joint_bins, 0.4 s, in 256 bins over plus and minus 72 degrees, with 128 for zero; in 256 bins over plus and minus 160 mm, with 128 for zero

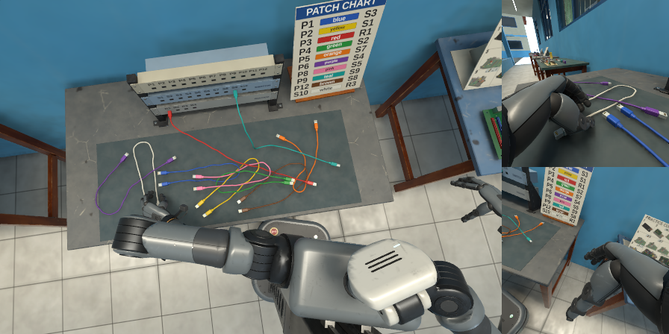R joints -52 50 53 138 97 -70 -3, 310 -420 223, -7 29 -95, 98 18 -2, 96, tips 17 -13 122, 29 106 123, 6 107 125, -18 107 121. L joints 20 101 -117 105 -34 -73 -133, 219 631 26, 64 25 -73, 3 -95 -30, 21, tips 16 -28 124, 25 -65 124, 6 -65 125, -13 -40 66. Torso joints 678. Base. Camera 126 240 1196, 21 3 -98, 12 -99 0

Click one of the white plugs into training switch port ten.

128 128 128 128 128 128 128 255 128 128 128 128 128 128 128 128 128 128 128 128 126 125 128 126 128 126 130 53 128 128 128 128 128 128 128 128 128 128 128 128 128 128 128 128
